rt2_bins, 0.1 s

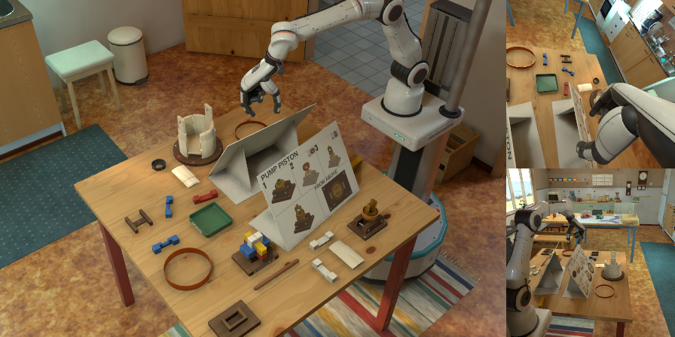R 708 -125 343, -19 18 -96, 67 -69 -26, 43, tips 21 22 177, 21 111 178, 9 62 105, -14 57 94, -30 55 85. Base. Camera 1685 1046 1464, -46 -58 -68, -78 62 0

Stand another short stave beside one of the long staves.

0 136 152 131 118 127 140 175 128 128 128 128 128 128 128 128 128 128 128 128 128 128 128 128 128 128
